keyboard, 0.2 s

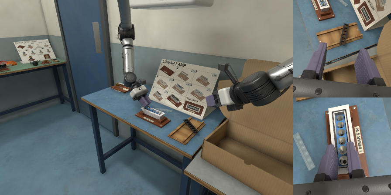R -3 442 865, 57 65 -50, -66 0 -75, 18. L 254 274 558, -28 57 77, 94 0 34, 50. Base. Camera 526, 0 42 91, 100 1 0

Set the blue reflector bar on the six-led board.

R> d2 f6 s2 x6
